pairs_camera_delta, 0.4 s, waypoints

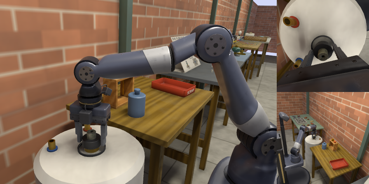R -147 149 657, -4 94 34, 98 10 -16, 67. Base. Camera 402, 5 -94 -34

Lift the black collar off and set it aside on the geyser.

position x=+0 y=+0 z=+0 rotation rx=+0.0 ry=+0.0 rz=-0.1 grip=-44 | base forward=+0 left=+0 turn_left=+0.0
